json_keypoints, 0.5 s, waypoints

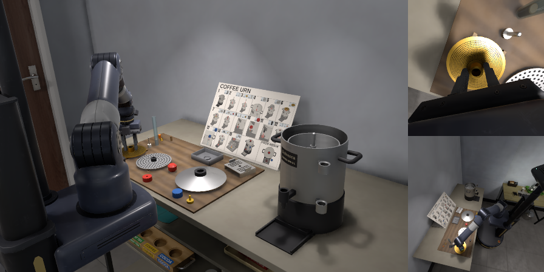R 451 485 815, 1 0 -100, 71 -70 1, 36. Base. Camera -342 -832 1460, 64 67 -38, 71 -70 -6
{"arm": {"points": [449.3, 485.8, 935.5, 430.8, 504.7, 815.2, 470.5, 465.8, 815.8]}, "base": [0.0, 0.0, 0.000]}

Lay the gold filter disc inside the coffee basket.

{"arm": {"points": [449.9, 486.0, 935.4, 436.6, 499.1, 815.2, 465.2, 471.2, 815.6]}}
